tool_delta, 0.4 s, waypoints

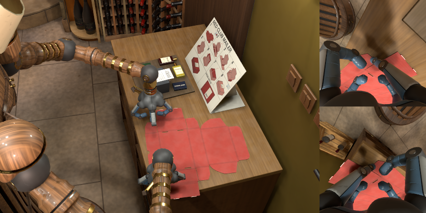R 1 1510 822, -2 98 17, -12 -18 98, 16, tips 0 -1 179, 34 0 132, 0 35 132, -34 0 132. L -44 1509 1174, 3 99 -16, -13 16 98, 16, tips 0 2 180, 34 0 132, 0 -34 132, -34 0 132. Base. Camera 2329, 0 77 64, 100 0 0

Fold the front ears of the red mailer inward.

R502479497499503485499t500500499i500500500m500500500r500500500 L546473505500499486485t500494497i500500500m500500500r500500500 B500500500
